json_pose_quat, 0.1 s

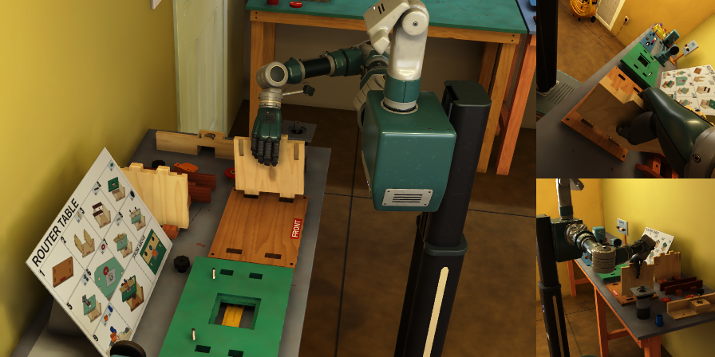R 307 -279 150, 0 0 -100, 9 100 0, 12, tips 16 32 125, 22 60 125, 4 59 125, -13 57 122, -27 55 109. Base. Camera 388 1389 1172, -4 -84 -55, -100 2 3
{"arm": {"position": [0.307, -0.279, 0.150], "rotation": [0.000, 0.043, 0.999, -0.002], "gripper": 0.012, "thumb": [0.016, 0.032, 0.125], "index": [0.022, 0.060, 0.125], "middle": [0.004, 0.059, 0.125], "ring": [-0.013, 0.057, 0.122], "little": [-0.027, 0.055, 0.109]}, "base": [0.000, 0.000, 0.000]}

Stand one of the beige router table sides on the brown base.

{"arm": {"rotation": [0.001, 0.044, 0.999, -0.002], "gripper": 0.000, "thumb": [0.012, 0.054, 0.116], "index": [0.020, 0.048, 0.120], "middle": [0.004, 0.052, 0.122], "ring": [-0.013, 0.054, 0.121]}}
